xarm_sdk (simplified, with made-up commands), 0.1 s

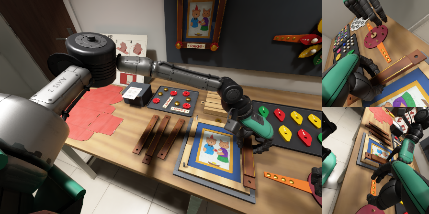R 386 -213 120, 0 0 -100, 17 99 0, 35, tips 15 22 124, 24 72 125, 7 72 125, -10 40 66, -21 39 60. L 475 -54 67, 1 -1 -100, -14 99 -1, 22, tips 15 -28 124, 24 -65 125, 7 -65 125, -10 -43 56, -22 -42 50. Base. Head 30 35. Camera 142 44 479, 62 41 -67, 49 -87 -7
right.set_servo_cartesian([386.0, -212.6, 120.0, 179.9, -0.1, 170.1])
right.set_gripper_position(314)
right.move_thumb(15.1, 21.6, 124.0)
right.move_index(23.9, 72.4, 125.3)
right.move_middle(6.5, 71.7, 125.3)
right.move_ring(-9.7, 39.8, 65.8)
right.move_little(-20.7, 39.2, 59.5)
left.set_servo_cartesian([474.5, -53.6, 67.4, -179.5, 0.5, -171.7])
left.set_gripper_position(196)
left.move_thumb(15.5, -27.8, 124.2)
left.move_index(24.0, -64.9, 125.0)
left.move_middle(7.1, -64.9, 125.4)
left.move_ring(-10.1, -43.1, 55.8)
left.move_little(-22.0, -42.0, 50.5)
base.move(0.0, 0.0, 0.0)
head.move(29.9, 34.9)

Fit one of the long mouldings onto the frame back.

right.set_servo_cartesian([385.9, -212.4, 120.1, 179.9, -0.1, 170.1])
right.move_thumb(15.2, 21.1, 124.5)
right.move_index(23.8, 72.1, 125.0)
right.move_middle(6.4, 71.1, 124.9)
right.move_ring(-9.8, 39.8, 66.3)
right.move_little(-21.2, 38.7, 59.9)
left.set_servo_cartesian([474.9, -53.7, 62.0, -179.4, 0.8, -171.5])
left.set_gripper_position(64)
left.move_thumb(18.3, -55.5, 114.2)
left.move_index(21.5, -51.5, 120.3)
left.move_middle(5.4, -50.4, 119.3)
left.move_ring(-10.2, -43.3, 55.8)
left.move_little(-21.3, -41.2, 51.1)
base.move(0.0, 0.1, 0.0)
head.move(29.9, 34.8)
